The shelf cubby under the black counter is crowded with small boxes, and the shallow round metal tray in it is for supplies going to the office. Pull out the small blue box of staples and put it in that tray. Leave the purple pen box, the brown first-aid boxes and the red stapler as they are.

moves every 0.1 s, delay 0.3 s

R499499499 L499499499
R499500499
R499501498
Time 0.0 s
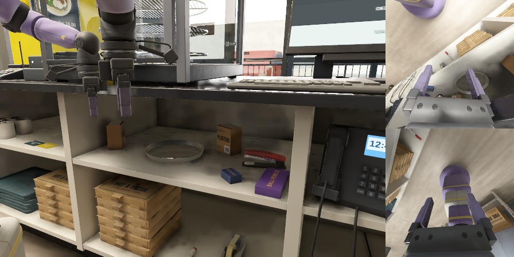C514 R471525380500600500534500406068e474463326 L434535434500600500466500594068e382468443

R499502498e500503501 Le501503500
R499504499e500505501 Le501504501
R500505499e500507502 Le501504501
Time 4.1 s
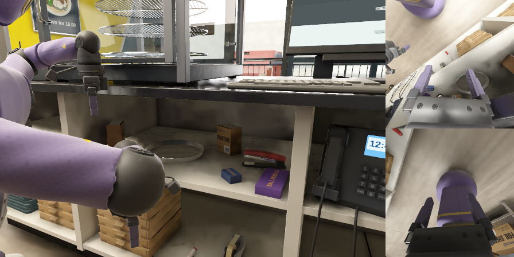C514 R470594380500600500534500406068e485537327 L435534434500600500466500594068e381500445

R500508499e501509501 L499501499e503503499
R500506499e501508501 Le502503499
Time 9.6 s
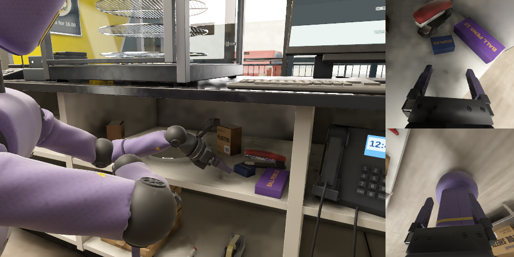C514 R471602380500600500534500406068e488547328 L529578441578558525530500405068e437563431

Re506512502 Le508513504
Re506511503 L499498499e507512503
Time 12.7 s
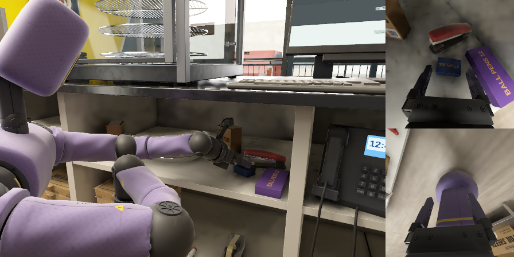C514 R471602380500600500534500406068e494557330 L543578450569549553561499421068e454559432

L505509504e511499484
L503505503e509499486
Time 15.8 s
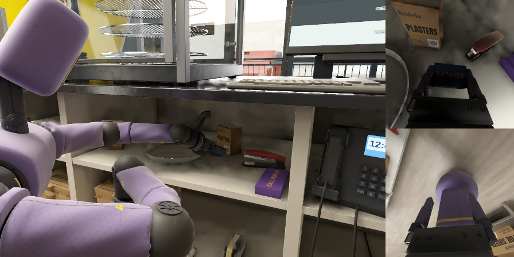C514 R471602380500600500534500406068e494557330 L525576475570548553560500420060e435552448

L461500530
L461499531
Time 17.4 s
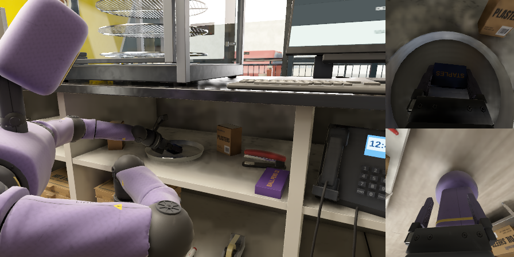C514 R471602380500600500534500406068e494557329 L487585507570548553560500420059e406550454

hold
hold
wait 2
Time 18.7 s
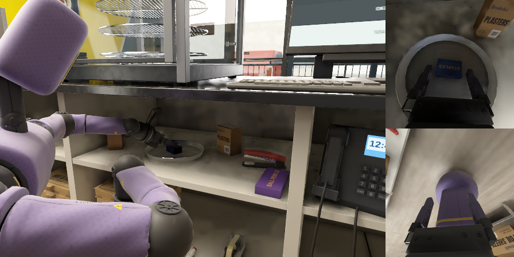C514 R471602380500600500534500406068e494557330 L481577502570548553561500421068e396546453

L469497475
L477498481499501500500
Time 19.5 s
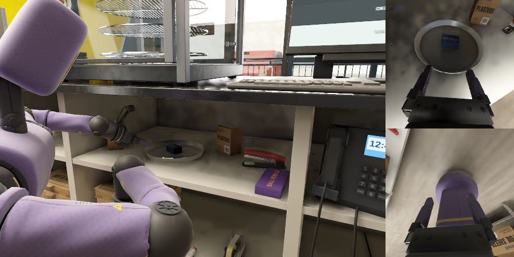C514 R471602380500600500534500406068e494557330 L459573486570548553560500420068e373541442

hold
hold
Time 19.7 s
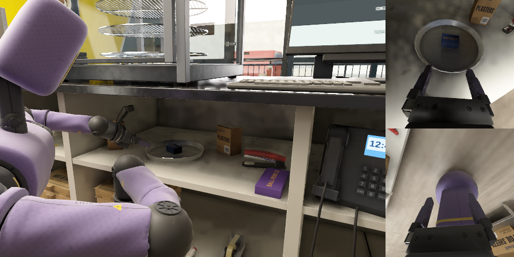C514 R471602380500600500534500406068e494557330 L459573486570548553560500420068e373541442

hold
hold
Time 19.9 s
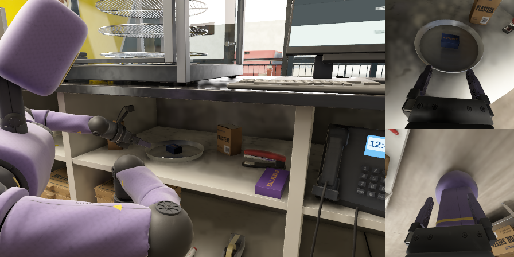C514 R471602380500600500534500406068e494557330 L459573486570548553560500420068e373541442

hold
hold
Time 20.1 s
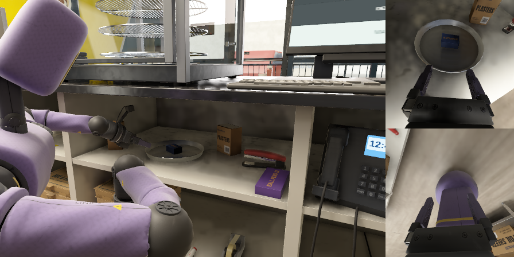C514 R471602380500600500534500406068e494557330 L459573486570548553560500420068e373541442

hold
hold
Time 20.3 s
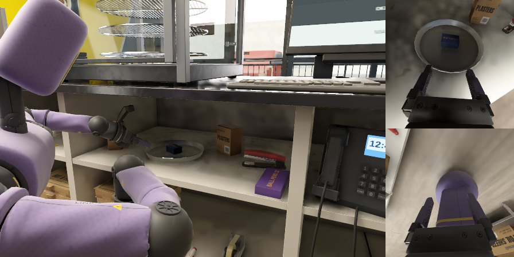C514 R471602380500600500534500406068e494557330 L459573486570548553560500420068e373541442

done
